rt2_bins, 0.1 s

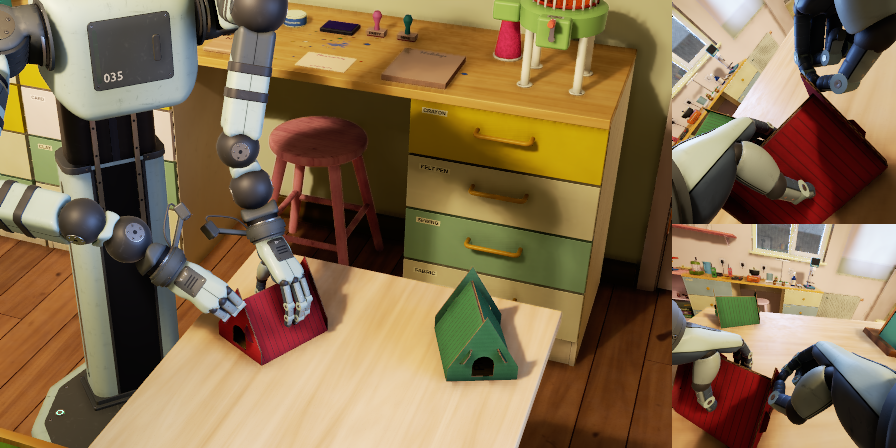R 548 12 92, -16 63 -76, 97 26 1, 0, tips 14 31 90, 17 41 91, 5 37 57, -9 35 50. L 525 87 46, 3 -12 -99, -96 -27 0, 63, tips 12 -1 104, 17 -76 106, 3 -77 105, -11 -76 102. Base. Camera 1829 -471 1046, -77 39 -51, 45 89 1

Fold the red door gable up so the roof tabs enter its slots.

0 128 128 128 128 128 128 254 128 128 128 128 128 128 128 128 128 128 128 128 128 128 128 128 128 128 104 128 128 128 128 128 128 128 128 128 128 128 128 128 128 128
